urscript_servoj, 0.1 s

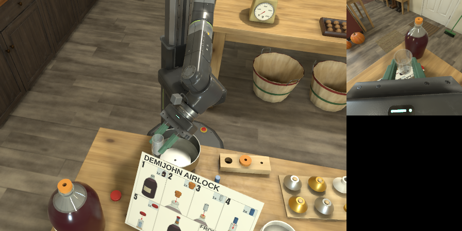R joints 33 28 74 127 -46 71, 533 -410 360, 18 -80 -57, -97 -23 2, 35. Torso joints 462. Base. Camera 1065 -638 1118, -60 31 -73, 43 90 3
servoj([0.5710, 0.4905, 1.2987, 2.2113, -0.8005, 1.2414])
rq_move(174)
set_torso([0.462])
set_base([0.000, 0.000, 0.0000])

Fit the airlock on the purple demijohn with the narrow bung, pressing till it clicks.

servoj([0.6543, 0.5407, 1.1980, 2.2513, -0.7964, 1.1632])
rq_move(255)
